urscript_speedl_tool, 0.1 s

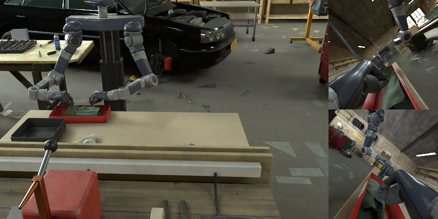R -605 844 1892, 64 76 2, 76 -65 1, 0, tips 15 39 125, 23 48 125, 8 48 126, -10 40 58, -21 40 53. L -471 842 1894, -64 77 8, 76 64 -9, 0, tips 15 -46 123, 24 -48 125, 5 -46 125, -10 -40 60, -21 -40 54. Base. Camera 1744, 0 43 90, 100 1 0

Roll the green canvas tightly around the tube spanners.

speedl(in_tool([0.000, -0.015, -0.003, 0.00, 0.00, 0.00]), a=5) # right
rq_move(255) # right
set_thumb([0.000, 0.000, 0.000]) # right
set_index([0.000, 0.000, 0.000]) # right
set_middle([0.000, 0.000, 0.000]) # right
set_ring([-0.004, 0.008, -0.010]) # right
set_little([0.000, 0.000, 0.000]) # right
speedl(in_tool([0.003, 0.012, -0.002, 0.00, 0.00, 0.00]), a=5) # left
rq_move(255) # left
set_thumb([-0.013, 0.099, 0.055]) # left
set_index([0.016, -0.044, 0.021]) # left
set_middle([0.002, -0.060, 0.033]) # left
set_ring([0.006, -0.009, -0.013]) # left
set_little([-0.003, -0.009, -0.012]) # left
set_base([0.000, 0.000, 0.00])
